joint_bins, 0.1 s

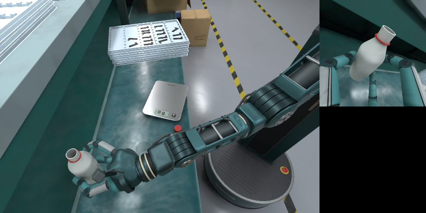R joints 20 39 55 -5 -16 106, 719 -343 161, 44 -86 -27, -89 -45 -1, 57, tips 0 -51 152, 25 15 151, -26 15 151. Torso joints 610. Camera 691 -82 584, -42 -47 -77, -71 70 -4

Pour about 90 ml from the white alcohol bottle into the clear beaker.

128 118 150 135 113 132 73 128 128 128 128 128 128 127 128 128 128
